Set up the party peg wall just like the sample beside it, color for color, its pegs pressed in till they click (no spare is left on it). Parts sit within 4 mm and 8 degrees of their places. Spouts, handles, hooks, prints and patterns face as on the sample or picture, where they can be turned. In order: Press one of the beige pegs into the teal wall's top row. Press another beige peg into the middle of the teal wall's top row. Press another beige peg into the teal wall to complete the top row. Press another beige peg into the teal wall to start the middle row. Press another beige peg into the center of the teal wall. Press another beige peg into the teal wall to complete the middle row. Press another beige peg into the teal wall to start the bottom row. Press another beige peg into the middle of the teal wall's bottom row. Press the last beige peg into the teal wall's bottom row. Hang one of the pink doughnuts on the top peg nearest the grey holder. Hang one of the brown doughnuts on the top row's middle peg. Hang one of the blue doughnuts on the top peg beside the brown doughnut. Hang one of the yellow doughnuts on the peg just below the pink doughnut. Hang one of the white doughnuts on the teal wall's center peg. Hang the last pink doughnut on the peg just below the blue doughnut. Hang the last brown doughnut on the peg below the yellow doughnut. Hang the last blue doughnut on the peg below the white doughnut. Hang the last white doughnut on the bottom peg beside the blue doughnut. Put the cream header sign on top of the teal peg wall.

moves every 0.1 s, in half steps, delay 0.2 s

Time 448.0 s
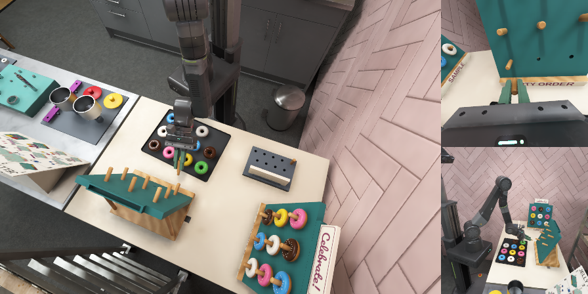C566 R454696313484550415404511524012e478575373

R446502482487514515500
R466504477491508508500
R484506482
R495502491
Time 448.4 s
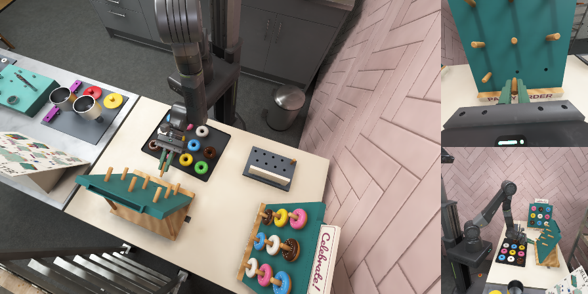C566 R440696311467536413407501536012e474582364

R499500499500500500500
hold
hold
hold
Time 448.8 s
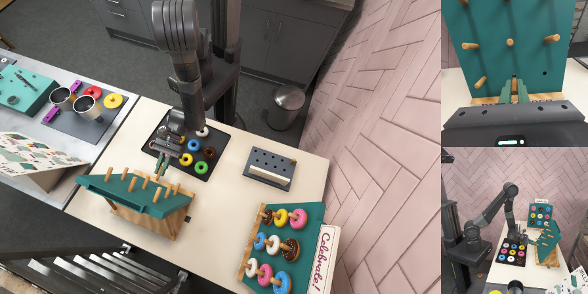C566 R438697308465534413407500537012e473585362

hold
R503498503
hold
R501498504
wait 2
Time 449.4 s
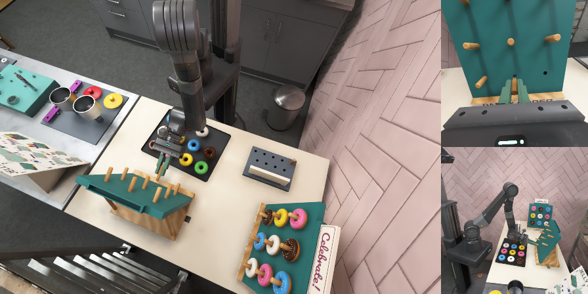C566 R439697308465534413407500537012e473584362

R493504490
R488508475
R488508475
R492506486
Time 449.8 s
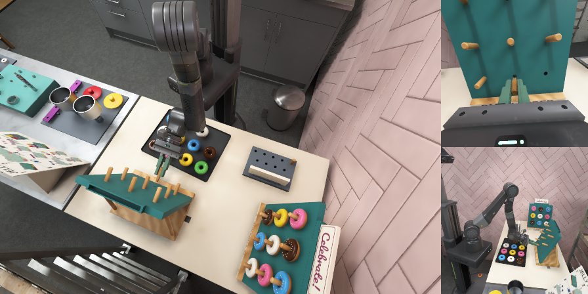C566 R438698306465534413407500537012e473585361

R495504491
R496502493
hold
hold
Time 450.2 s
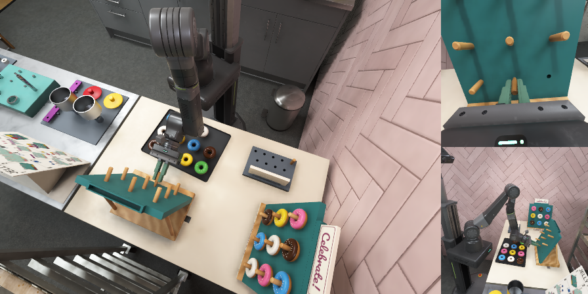C566 R436699302465534413407500537012e471587359

hold
R496502493
R492504486
R491506481
R490508480
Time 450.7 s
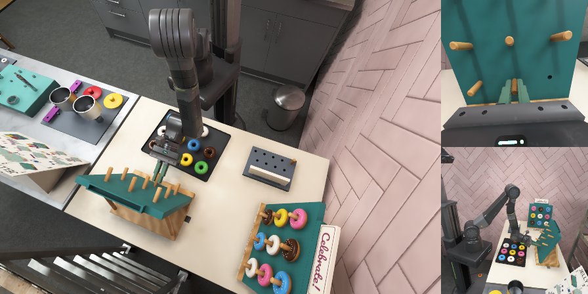C566 R436700301465534413407500537012e471587359

R491506481
R493504487
R499502496
R501498504
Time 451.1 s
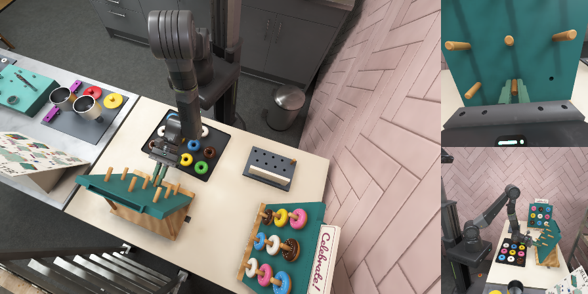C566 R435700300465534413407500537012e470588358

R501498507
hold
hold
R500496506500500500514
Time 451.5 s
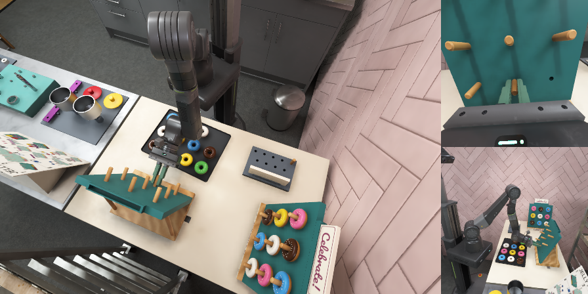C566 R435700300465534413407500537012e470588358

hold
hold
hold
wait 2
R506494519
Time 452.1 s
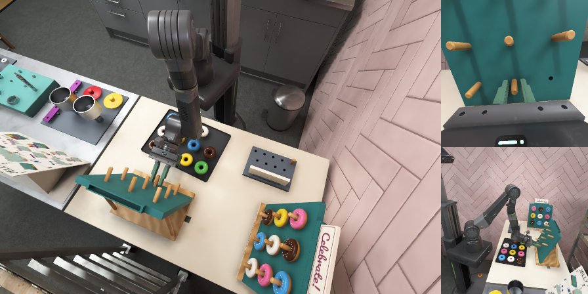C566 R435700300465534413407500537026e470588359

R518482546
R537478561504496496500
R557484556510490488500
R570494541516484479500
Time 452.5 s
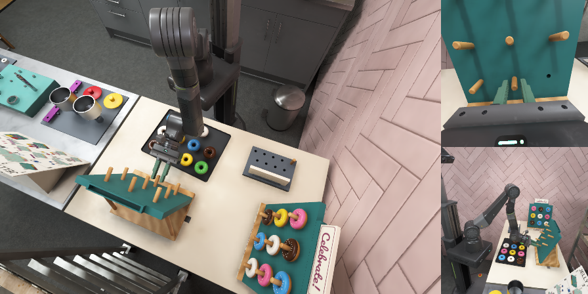C566 R437698305465534413407500537026e472586360

R574500524519480477500
R573504514522480477500
R576506509524480478500
R580506508524482478500
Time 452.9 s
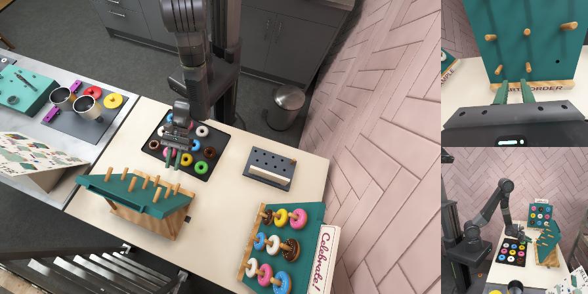C566 R452696313480547414404509527026e478577371

R583504508525484477500
R589502508526484478500
R593500507529484481500
R600498506532488482500
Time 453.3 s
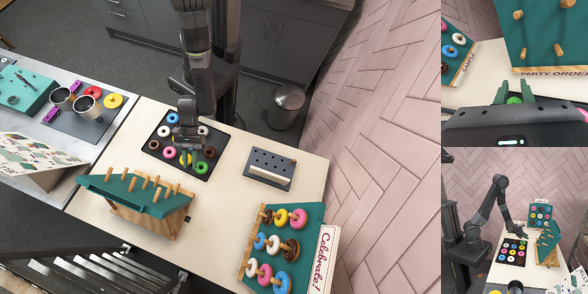C566 R470698315501564423404522517026e481570380

R606494509533490483500
R610492510533492486500
R610490510533496492500
R611488512533496494500
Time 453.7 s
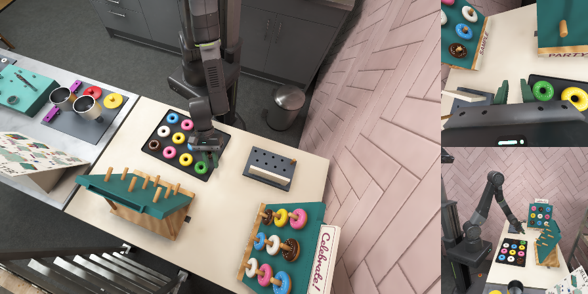C566 R492698316517579441406531515026e486567388

R610488513531498496500
R607488513528500498500
R603488514527500503500
R603490514527502505500
